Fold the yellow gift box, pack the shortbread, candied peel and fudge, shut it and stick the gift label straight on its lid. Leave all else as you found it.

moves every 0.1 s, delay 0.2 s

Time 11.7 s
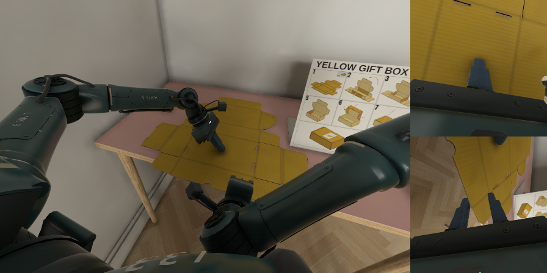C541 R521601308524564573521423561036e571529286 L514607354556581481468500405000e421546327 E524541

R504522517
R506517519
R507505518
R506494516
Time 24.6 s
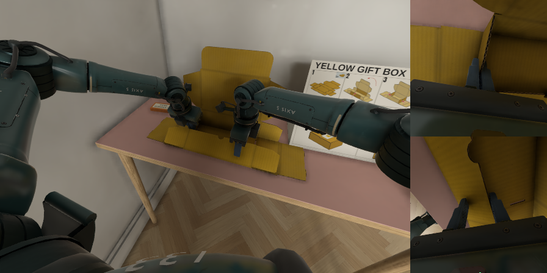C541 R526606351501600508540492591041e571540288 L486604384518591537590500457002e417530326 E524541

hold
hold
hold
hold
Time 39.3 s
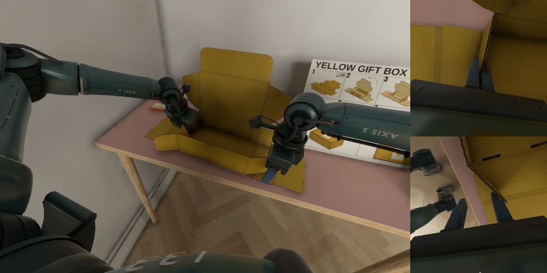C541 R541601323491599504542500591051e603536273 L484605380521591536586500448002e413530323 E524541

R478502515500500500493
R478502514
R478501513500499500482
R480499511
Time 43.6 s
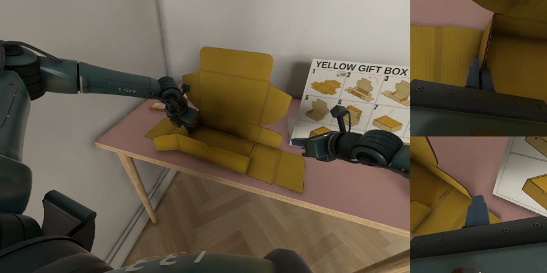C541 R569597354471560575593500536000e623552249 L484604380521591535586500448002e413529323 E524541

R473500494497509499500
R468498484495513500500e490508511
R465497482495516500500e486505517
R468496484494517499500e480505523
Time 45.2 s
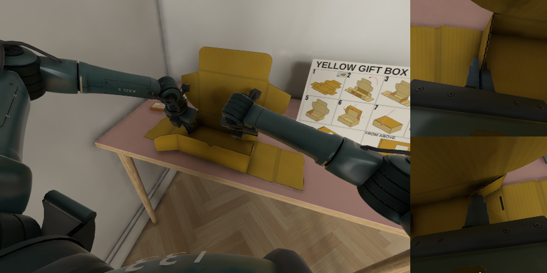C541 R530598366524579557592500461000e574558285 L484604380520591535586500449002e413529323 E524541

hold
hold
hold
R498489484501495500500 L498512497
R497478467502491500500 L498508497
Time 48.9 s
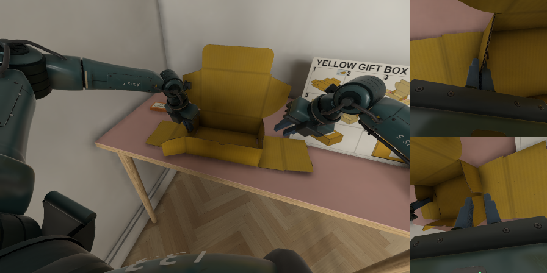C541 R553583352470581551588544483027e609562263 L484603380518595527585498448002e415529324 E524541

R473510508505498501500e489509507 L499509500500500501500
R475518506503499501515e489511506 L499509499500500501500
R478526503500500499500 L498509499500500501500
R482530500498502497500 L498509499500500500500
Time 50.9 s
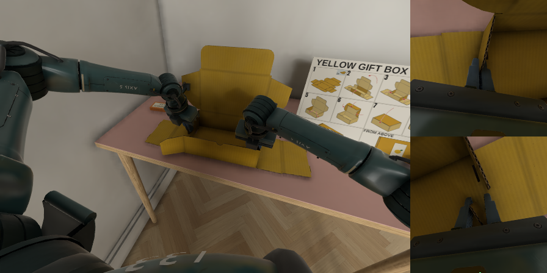C541 R539606354516591537592500460019e584560281 L484604380520593531586499448002e414529323 E524541

R500499502499501500494
R498501502499501499495
hold
L500507496
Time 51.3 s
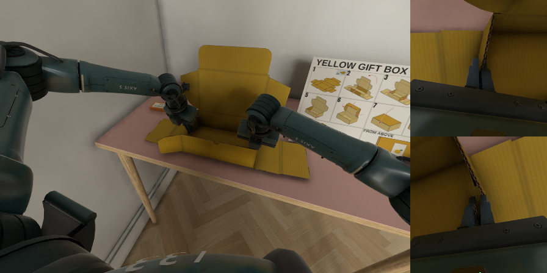C541 R540605354515592538592501461007e585560281 L483604380520593532587499450002e413530323 E524541

hold
R498501503
R498501502499502499490
R497501500 L499507497497505502500
R495501497 L499507498497509502500
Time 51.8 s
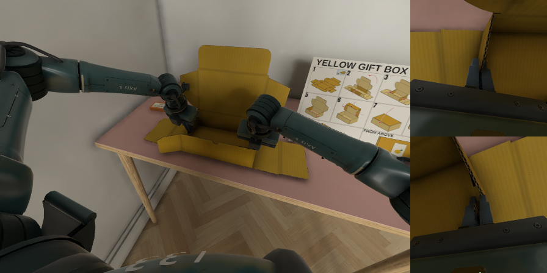C541 R540605354514591538592501462006e586560281 L483604380519593532587499450002e413530323 E524541

R494501494500504499500 L498507499497511502500
R493500493500504499500 L497507500498512502500
R492500492500504500500 L497507501498513502500
R492500491500503500500 L498507502498513502500
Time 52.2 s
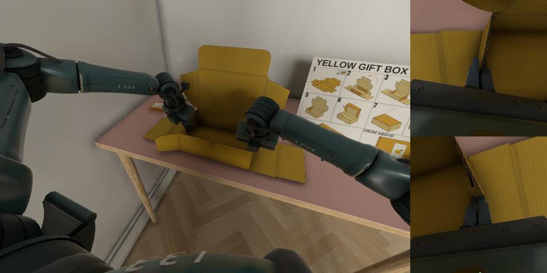C541 R539605351516591538592500460003e586561280 L482604381522593530582500442002e413530323 E524541

R493500491 L498507501498511502500
R495500493499501500522 L498507501498509502500e504499502
Le504499502
R499501499
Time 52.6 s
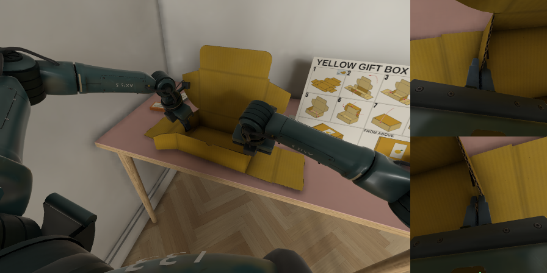C541 R536605347518591537590500457003e586561280 L481604383526593526572499431002e412532322 E524541

hold
R500497499 L499507499498501501500
R496479492
R493461486500500501495
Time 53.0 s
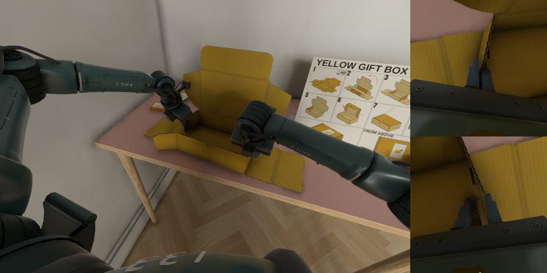C541 R536605346518591536590500457025e585561280 L481604383526593526570500429002e412531323 E524541

R500458486500499502500
R513465490500498503491
R530476496500496504500
R543487501500494506489
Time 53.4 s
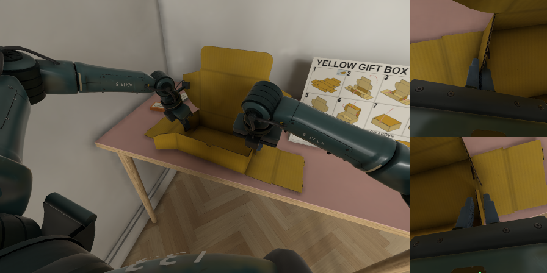C541 R536590341516591537591501458015e588556281 L481604383526593526570500429002e412531323 E524541

R552491503501494507500 L500507498497500500500
R553491502501494507500 L500507499496500499500
R552489498501494507500 L499508499495501496500
R550487493501494506500 L499508499495501494500
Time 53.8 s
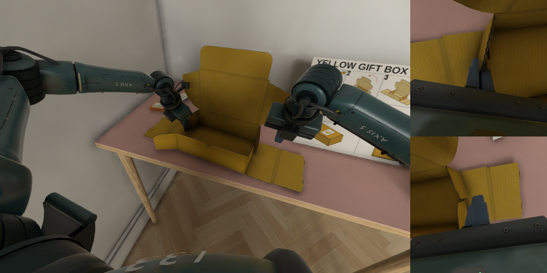C541 R554584341505592539593510465000e602554272 L481604383527593525570499429002e412531322 E524541

R551484490501494506500 L499508499494500493500
R547484489500495505500 L499508498493500492500
R530491493500497503500 L499508498493500491500
R510497498 L499509499494500490500
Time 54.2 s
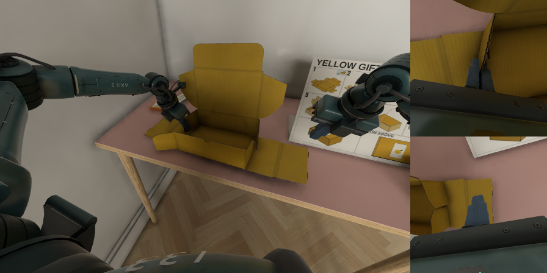C541 R575577339493591541595519474000e616554259 L480604383536591520569489429002e409534322 E524541

L500510499495500491500
L500511498496500492500
hold
hold
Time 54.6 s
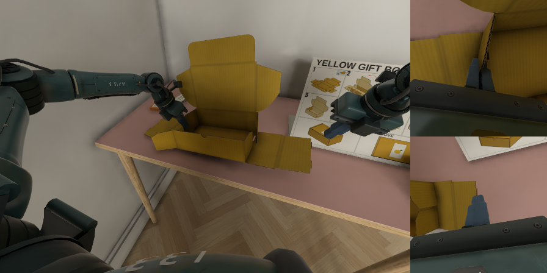C541 R580576337490591541595521476000e619553254 L480604384544589514568478430002e408537321 E524541

hold
R503518503500500501500
R506535504501500503500
R505545504501499504500
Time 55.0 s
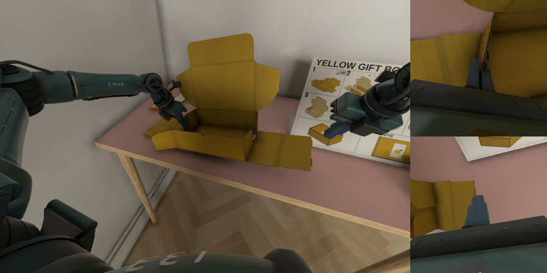C541 R580576337491591541595521476000e619553254 L480604384546588514568476430002e408537321 E524541

R500542505502498504500
R494540506502498505500
R490535506502498505500
R483517509502498504500
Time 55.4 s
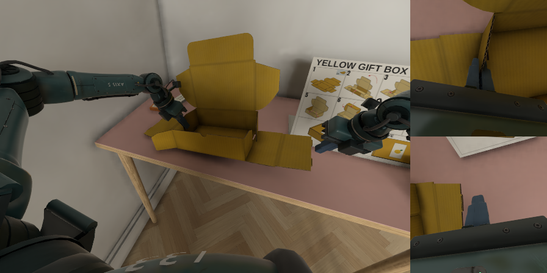C541 R581594339484589542594527478000e620561250 L480604384546588515568476430002e408537321 E524541

R479500511 L499511496499501498500
R482494510502501502500 L499510496501501502500
R487498507502502503500 L500509496503501506500
R488501506502502504500 L500509496503501510500
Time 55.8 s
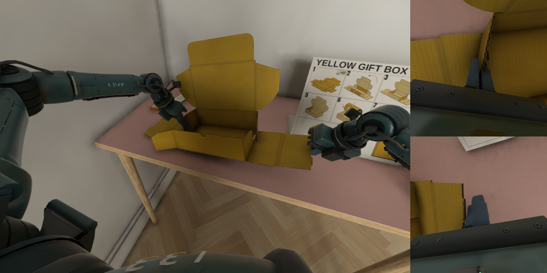C541 R574599343479587544593532480000e617566251 L480604384545588515568477430002e408537321 E524541

R487501507502502504500 L500507496502501512500
R486501507503502505500 L500507496501501514500
R485497508503501505500 L500506497500501514500
R483485509502501504500 L499507497497501511500
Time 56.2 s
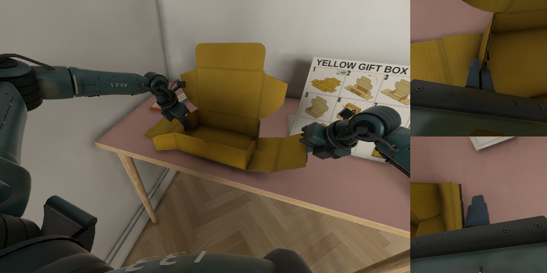C541 R569599345475584548590538478000e616568253 L481603383534591523570491429002e409534321 E524541

R481471510501500502510 L498507498495501507500
R477465509
R474467509502500500524
R471474509503500500500
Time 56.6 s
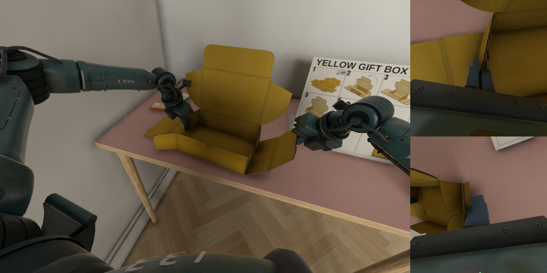C541 R561591348472582550588543479000e613567257 L481603383526594522570497429002e413532323 E524541

R470482509504499501539 L498509497
R469492508505498501500 L498509497499501503500
R471501507506498501540 L498510497500501502500
R474511507504498501540 L498510497501500502500e501497500
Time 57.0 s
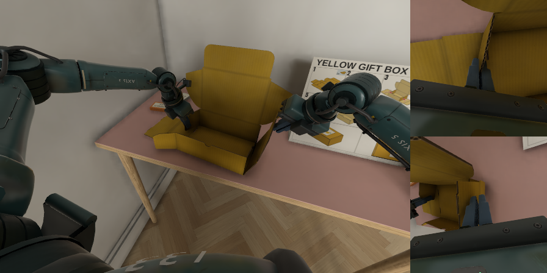C541 R549581351471579553588545482009e608563264 L481603383526594522570497429002e413532323 E524541

R477520507502499501540 L498510497500500501500
R479528504500501499500 L498510498499501502500
R481532499497502496500
R486529497494504492500 L498509498
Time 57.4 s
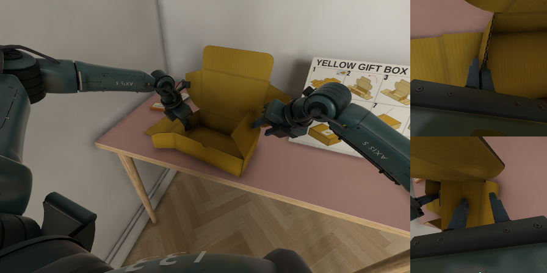C541 R539586354469576557587547485045e603566268 L481603383527593525570499429002e412531323 E524541

R492524499491506489503
R497521501490507487500
R501518503490508486496
R504516504491508486500
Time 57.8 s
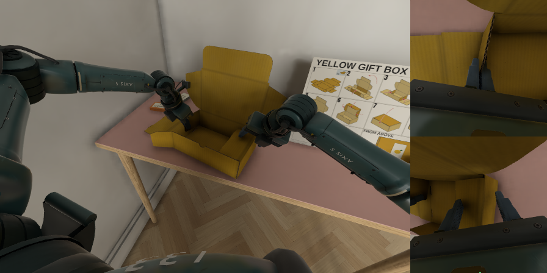C541 R534596353482583552591535476061e597568272 L481603383527593526570499428002e412531323 E524541

R504516504492508485494
R505517504492508485500
R505516502493507486494
R506511500495504491500
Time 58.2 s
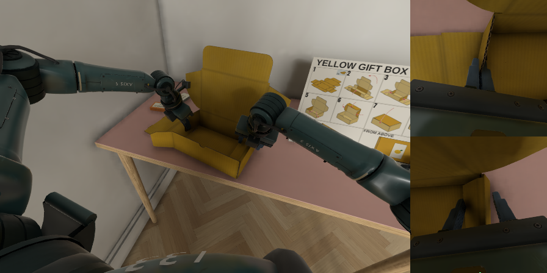C541 R535602354505591542592512463052e587564279 L481603383527593526570499428002e412531323 E524541

R507507498498502496488
R508503498
R508500497500500500485
R509498497
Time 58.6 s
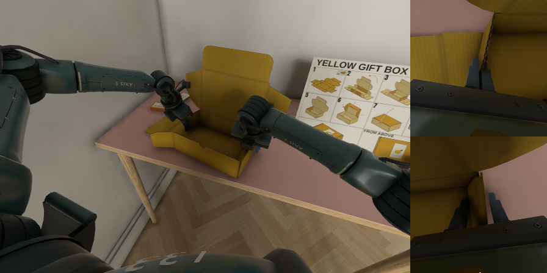C541 R536606354517591537591500458035e581562282 L481603383527593526569499428002e412531322 E524541

R508497497500500499490
R506497498499500499490
R504497499499500498490
R502499499500500498492
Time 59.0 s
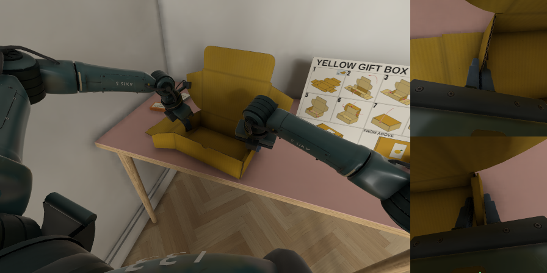C541 R539605353516591537591501458019e584562281 L482603382528593525568499427002e412531323 E524541

R500500500500500499493
R500500500500499500494
R498498500501498501495
R498499500501498501495
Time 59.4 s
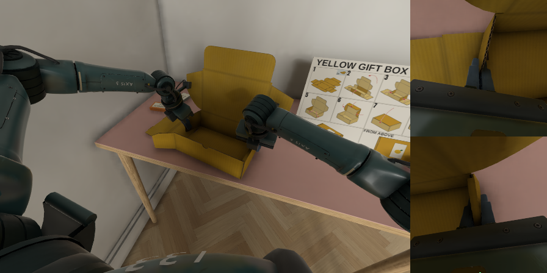C541 R540605353518592536590499456010e583562281 L482603382528593525568499427002e412531323 E524541

R498499500501497501495
R498499500501497501508
R499502500501501501500
R499504500501505501500
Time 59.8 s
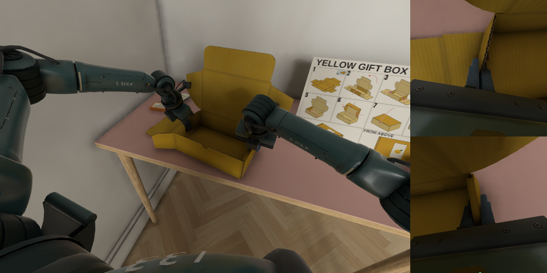C541 R540605353519592536589499455010e583562281 L482603382528593525568499427002e412531323 E524541

R499507500500505500500
R499509500
R499512500
R499514500
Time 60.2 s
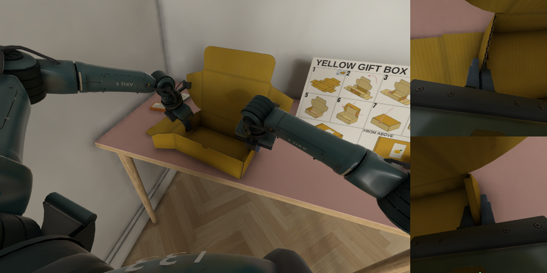C541 R540606353520591535587500451010e582562282 L482604383528593525568499427002e412531323 E524541

R499516500
R500518500
R500519501
R500521501
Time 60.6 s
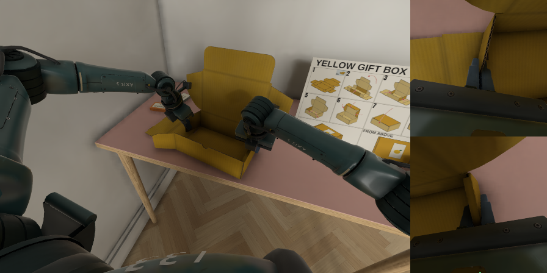C541 R540607353519592534587500451010e582563282 L482604383528593525568499427002e412531323 E524541

R501522502
R501522502
hold
R501521502
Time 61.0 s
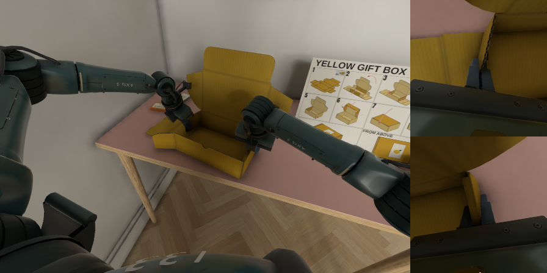C541 R539607353518593532587501451010e582563282 L482604383528593525569499427002e412531323 E524541

hold
hold
R501516502504500497490 L501508499500491501510
R501512502 L508507497503484499516
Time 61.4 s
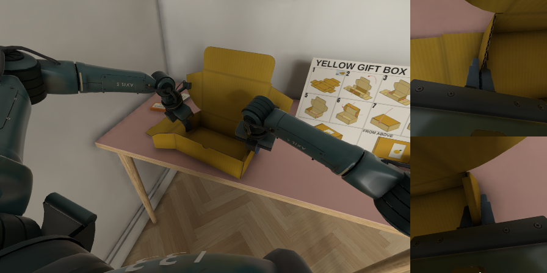C541 R539607353518593532587501451010e582563282 L482604383528593525569499427002e412531323 E524541

R501511502 L514504496505482497500e504499502
L517498495506484495518e503502502
L516498490504488494500e501503501
L517498487502493493517e499503500
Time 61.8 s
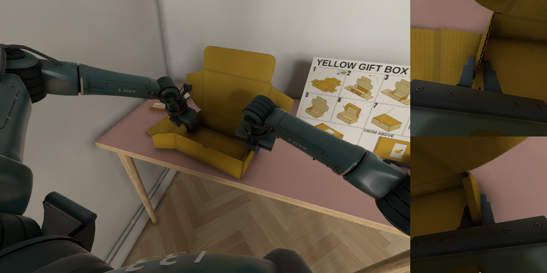C541 R540607352517593532587501451009e582563281 L486605381525590536582500442023e413531323 E524541

L519497487501496493500
L522496490500498492504
L525496496500500490500
L525495504500500488500
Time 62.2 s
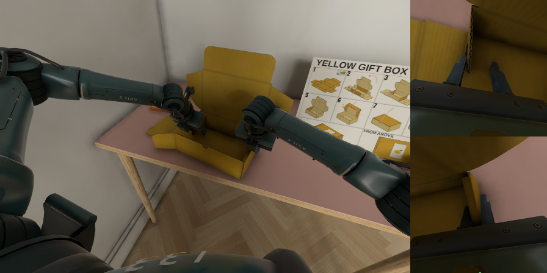C541 R540607352518593532587500451009e582563281 L493603376530586542587494451045e413532323 E524541

L524494511500499487500
L521495514500499488500
L512497511501499492500
hold
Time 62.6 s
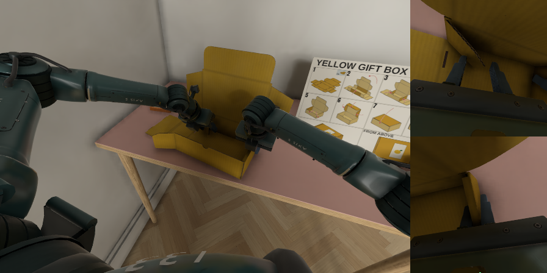C541 R540607352517593532587500451009e582563281 L504601378544579542585479452045e415534325 E524541

hold
hold
L501501501
L499500500499501502500
L487494493499501507500
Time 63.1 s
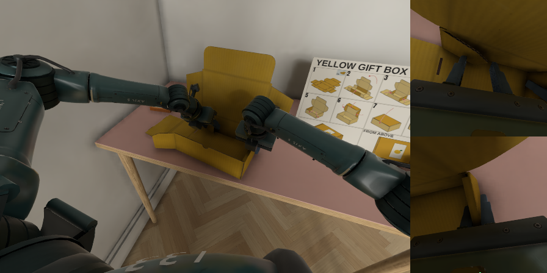C541 R539607353517593532587500451009e582563281 L505600380547577544584476452045e415535325 E524541

L475487488498501513487e491483493
L471480489495502514500
L473477493491502512477
L473475494488502510500
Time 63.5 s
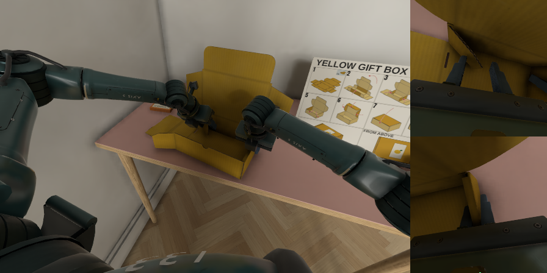C541 R540607353518593532587500451009e582563281 L500597377540582542586483451040e413532324 E524541

L473476492487502509488
L469482484488502508500
L464489475489502507497
L459494468490501507500
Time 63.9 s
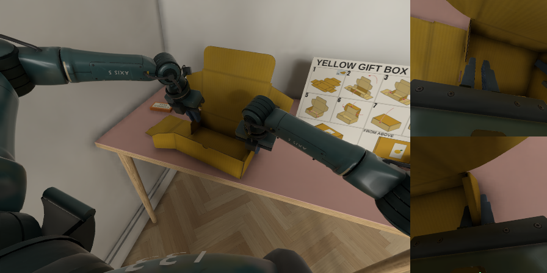C541 R539607353517593532587500451009e582563281 L489586373528592528586489451011e410526320 E524541

L458496465490501506494
L458498465490501506500e471506476
L461502467491501505500e475507477
L472514476494501504500e481511483
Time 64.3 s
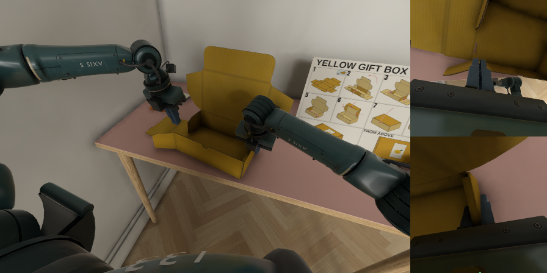C541 R539607353517593532587501451009e582563281 L473583360520597514586489450000e399527313 E524541

L483525487496501503500
L490529502
L493526515
L496517528
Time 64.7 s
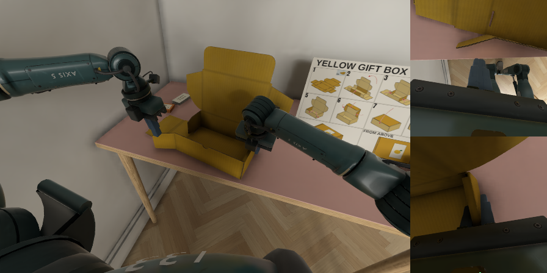C541 R540607353517593532587500451009e582563281 L461588350515599505586490450000e391532305 E524541

L500507537
L510501539
L519501535e530488524
L529501527e531491523
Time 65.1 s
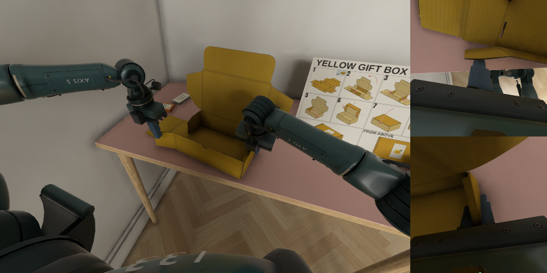C541 R540607352518593532587500451009e582563281 L459595359514599504586490450000e394532309 E524541

L534500518e531494521
L539501506e528495517
L539501495499499500500e527492514
L536501484497500502500e523494511
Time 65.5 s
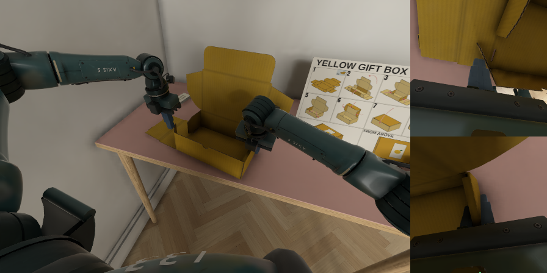C541 R540607352518593532587500451009e582563281 L470594371514599504586490450000e407528319 E524541

L529501475495501503500e519494508
L519501466494501503500
L510501464494500503500
L504501477
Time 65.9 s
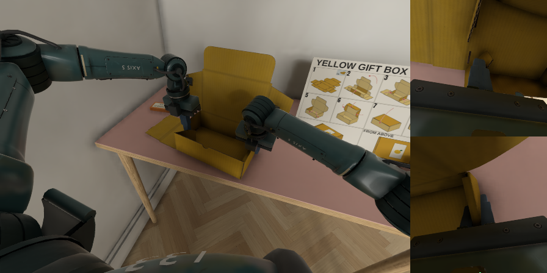C541 R539607352518593532587500451009e582563281 L484595365512599500586490450000e417526324 E524541

L501501492
hold
hold
L500501501
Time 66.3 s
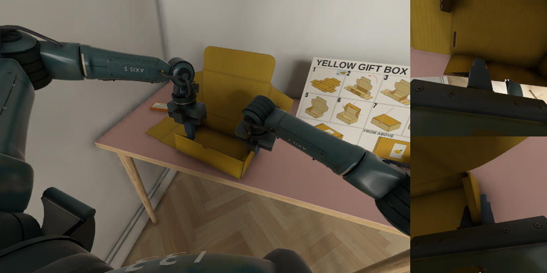C541 R539607352517593532587500451009e582563281 L487594355509599495586490451000e417524324 E524541

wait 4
L500502501
hold
hold
hold
R501508502 L497486516501501499500
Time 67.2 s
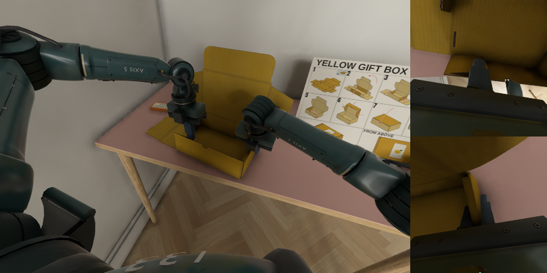C541 R539607352518593532587500451009e582563281 L487595355509599495586490451000e417525324 E524541

R501506502 L493470531504502499500
R501505502 L487463537506503498500
L482465535507504498500
R501505502505500499500 L475469533508504497500
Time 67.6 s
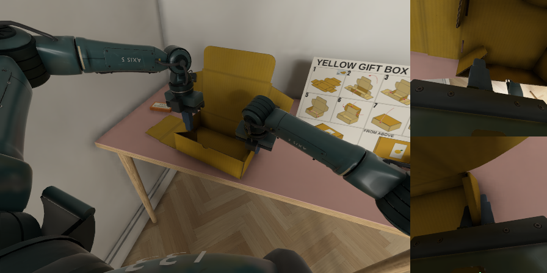C541 R539607352518593532587500451009e582563281 L485586363510599499585491449000e417523323 E524541

R501505502507500502500 L470471532509504497500
R502505502510501507500 L467473533510504497500
R502505502512501511500 L469475533509504497500e487497491
R502505502512501511500 L475481528507503498500
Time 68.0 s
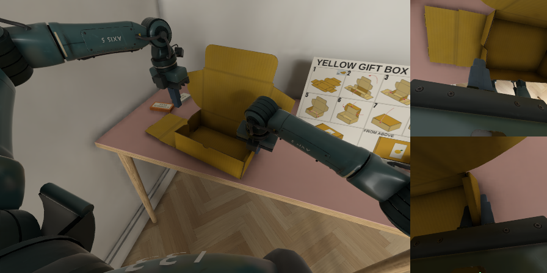C541 R540607352514593534587505451009e584564280 L474573376515598510582493443000e412522320 E524541

R502505502511501509500 L481487523505502498500
R502505502510501507500 L484490520504502498500
R502505502510501507500 L483490521504502499500
R501505502510501508500 L478486528506502499500
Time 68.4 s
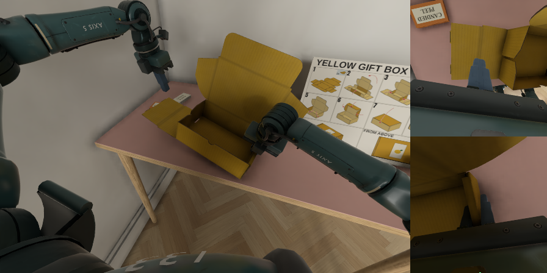C541 R540607352497590544584526452009e592568275 L463565387519596518579496439000e408521318 E524541

R501505502510501508500 L474486533506502498500
R501505502508501504500 L481506523503503496500
L493530509499503496500
L498543502496502495500
